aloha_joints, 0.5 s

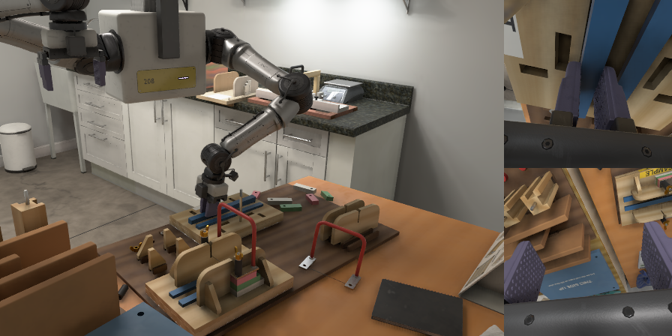R joints 134 64 -119 103 -70 98 -145, 465 -399 519, 0 0 -100, 0 100 0, 94. L joints 75 12 -121 102 71 -55 13, 356 -12 71, -9 -10 -99, 99 8 -10, 17. Torso joints 571. Base. Camera 1436 -668 698, -74 56 -36, 60 80 3
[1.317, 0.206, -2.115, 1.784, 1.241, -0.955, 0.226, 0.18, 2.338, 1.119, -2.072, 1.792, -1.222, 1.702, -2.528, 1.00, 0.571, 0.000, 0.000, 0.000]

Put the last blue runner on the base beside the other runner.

[1.307, 0.200, -2.157, 1.824, 1.060, -0.950, 0.363, 0.00, 2.337, 1.119, -2.072, 1.793, -1.221, 1.701, -2.527, 1.00, 0.571, 0.000, 0.000, 0.000]
